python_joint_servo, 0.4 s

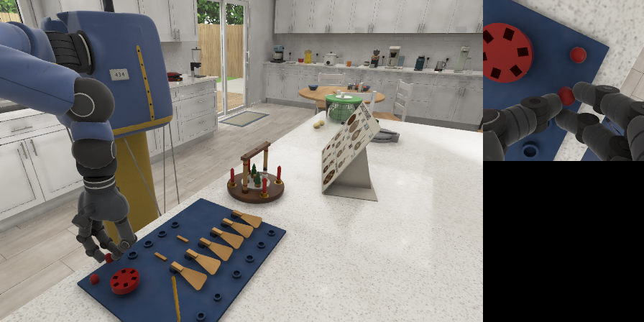R joints 110 51 -126 109 -71 6 -66, 701 -393 58, -4 -5 -100, -86 -50 6, 1, tips 0 -13 175, 15 19 178, -15 2 175. Torso joints 778. Base. Camera 1274 -556 530, -62 67 -42, 73 68 0
arm.servo_j([1.928, 0.891, -2.204, 1.894, -1.235, 0.097, -1.149])
arm.gripper.move(0.001)
arm.move_thumb(0.000, -0.013, 0.175)
arm.move_index(0.015, 0.019, 0.178)
arm.move_middle(-0.015, 0.002, 0.175)
torso.move(0.778)
base.move(0.000, 0.000, 0.000)

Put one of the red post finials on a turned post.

arm.servo_j([1.927, 0.872, -2.193, 1.905, -1.245, 0.098, -1.112])
arm.gripper.move(0.000)
arm.move_thumb(0.000, -0.006, 0.172)
arm.move_index(0.015, 0.007, 0.174)
arm.move_middle(-0.015, 0.002, 0.174)
